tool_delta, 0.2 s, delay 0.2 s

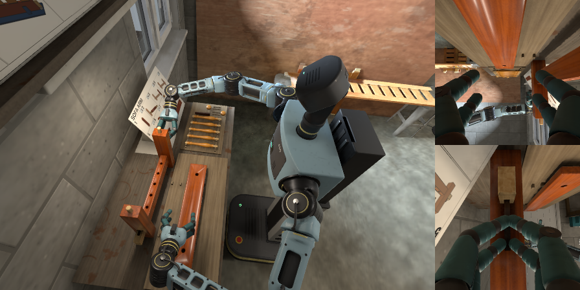R -204 781 633, -7 49 -87, 100 -1 -9, 0, tips 18 -3 130, 19 7 131, -19 9 130, -19 -9 130. L -99 803 255, 10 56 82, -99 0 12, 72, tips 19 44 131, 19 -44 131, -19 -44 131, -19 44 131. Base. Camera 1742, 4 80 60, 100 -5 0

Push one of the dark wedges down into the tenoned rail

R508499505500509500500t500519489i500471481m500472482r500528482 L500500500500500500500t500500500i500500500m500499500r500501500 B500500500
